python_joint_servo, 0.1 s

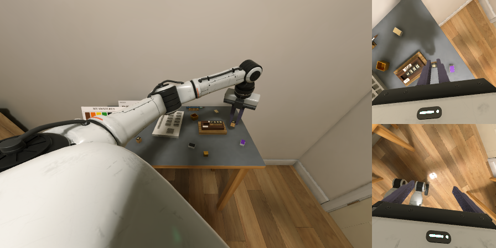R joints 122 64 -107 123 -72 93 -123, 360 -270 947, 0 0 -100, 0 -100 0, 128. L joints 78 25 -64 61 63 -95 46, 640 227 862, 17 4 -98, 26 -96 1, 19. Torso joints 285. Head 45 41. Camera 130 60 1262, 53 53 -66, 71 -71 0
right.servo_j([2.123, 1.120, -1.861, 2.149, -1.259, 1.621, -2.140])
right.gripper.move(0.128)
left.servo_j([1.358, 0.433, -1.110, 1.069, 1.091, -1.663, 0.800])
left.gripper.move(0.019)
torso.move(0.285)
head.move(0.785, 0.720)

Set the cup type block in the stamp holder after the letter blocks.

left.servo_j([1.387, 0.439, -1.106, 1.084, 1.064, -1.764, 1.210])
left.gripper.move(0.000)
